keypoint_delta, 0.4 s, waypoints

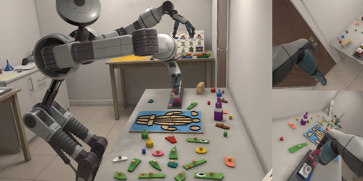R 198 454 1463, 0 100 -3, -2 -3 -100, 14, tips 21 34 153, 23 81 155, 8 56 79. L 340 202 2026, 0 100 0, -88 0 48, 119, tips 22 14 152, 30 -130 154, 6 -130 154. Base. Camera 557, -2 29 96, 100 8 0

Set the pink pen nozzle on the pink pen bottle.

R500501496478499509520501503t500495500i499506500m500500507 L500500500499500499499501499 B500500500
